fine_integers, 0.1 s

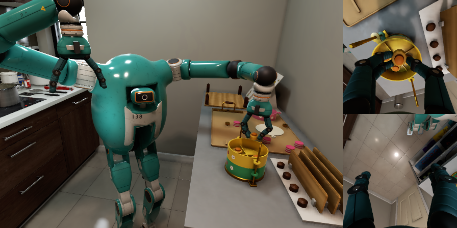R 288 -301 357, 0 0 -100, 0 100 0, 126, tips 0 -75 146, 12 74 147, -12 74 147. L 548 274 150, 0 0 -100, 94 34 0, 25, tips 0 21 145, 12 -22 146, -12 -19 146. Base. Camera 984 -420 519, -77 52 -36, 55 83 3
28809,-30078,35687,-7,-31399,49,12610,0,-7489,14559,1152,7363,14674,-1151,7363,14674,54820,27438,15017,-17999,-25740,-24,2461,0,2096,14507,1152,-2212,14605,-1152,-1938,14598,0,0,0

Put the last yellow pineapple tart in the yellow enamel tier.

28846,-30089,35649,-9,-31393,49,12610,0,-7487,14559,1151,7360,14675,-1151,7360,14675,54827,27507,14595,-18019,-25744,-20,961,0,1484,14314,1151,-1650,14433,-1152,-1381,14426,7,-10,0
